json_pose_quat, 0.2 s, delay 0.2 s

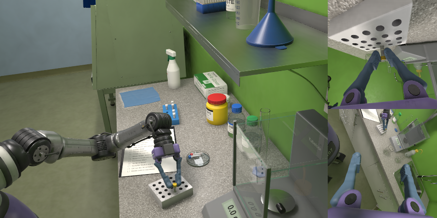R 355 -62 332, 13 83 -54, 92 10 38, 100. L 416 492 61, 55 -46 -69, 56 82 -10, 11. Camera 909 -118 747, -56 68 -47, 80 59 -9
{"right": {"position": [0.355, -0.062, 0.332], "rotation": [0.217, -0.517, -0.710, -0.426], "gripper": 0.100}, "left": {"position": [0.416, 0.492, 0.061], "rotation": [0.358, 0.255, 0.884, -0.158], "gripper": 0.011}}

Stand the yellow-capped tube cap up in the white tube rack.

{"left": {"position": [0.415, 0.494, 0.055], "rotation": [0.373, 0.254, 0.877, -0.163], "gripper": 0.010}}
